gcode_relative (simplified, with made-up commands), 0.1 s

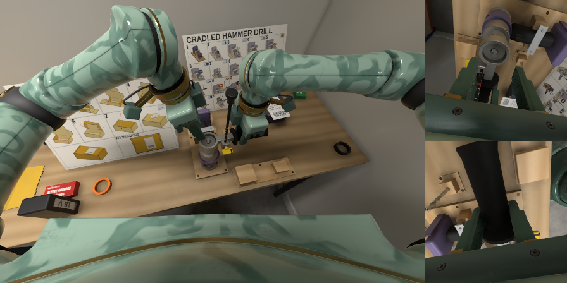R 370 -89 162, 0 4 -100, -98 -22 -1, 34. L 346 33 239, 5 -26 -96, 98 21 0, 47. Base. Camera 116 -1 551, 51 -1 -86, -1 -100 0

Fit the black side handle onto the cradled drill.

T1 G91 G1 X-0.4 Y0.1 Z-3.9 A0.0 B0.0 C0.0 S24.1
T2 G91 G1 X1.5 Y-7.3 Z-8.3
